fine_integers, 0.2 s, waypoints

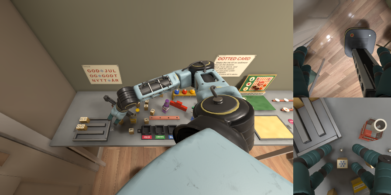R 436 -163 74, 41 15 -90, 34 -94 0, 33, tips 19 -25 131, 19 25 131, -19 24 131, -19 -24 131. L 282 259 297, 0 0 -100, 0 -100 0, 112, tips 19 66 131, 19 -66 131, -19 -66 131, -19 66 131. Base. Head -46 50. Camera 106 -55 595, 45 -46 -77, -71 -70 0
43552,-16346,7411,-29415,-5151,-6811,3293,1857,-2455,13122,1857,2458,13118,-1857,2422,13079,-1857,-2416,13081,28160,25851,29714,31408,8,-26,11170,1857,6606,13106,1857,-6612,13102,-1857,-6613,13102,-1857,6607,13105,0,0,0,-7942,8730

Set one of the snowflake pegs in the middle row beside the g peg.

43646,-16324,5562,-29417,-5159,-6819,3280,1857,-2499,13116,1857,2408,13108,-1857,2385,13030,-1857,-2451,13088,28194,25856,29703,31401,8,-16,11170,1857,6606,13106,1857,-6612,13102,-1857,-6613,13102,-1857,6607,13105,-3,0,0,-7934,8729
